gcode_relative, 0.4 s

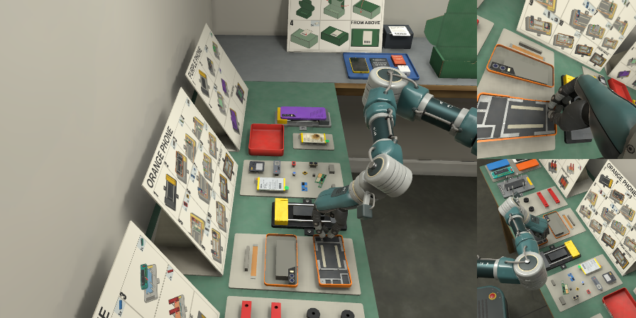R 446 31 53, 0 0 -100, 99 -14 0, 1, tips 15 39 124, 24 56 125, 6 54 125, -10 40 66, -21 39 59. Base. Camera 379 825 833, 27 -76 -59, -94 -33 -2

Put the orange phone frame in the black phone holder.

G91 G1 X-3.5 Y4.5 Z-1.5 A0.1 B0.1 C6.5 S30.8
M100 (thumb) 0.1 -19.1 0.1
M100 (index) 0.1 16.6 0.1
M100 (middle) 0.0 19.9 0.1
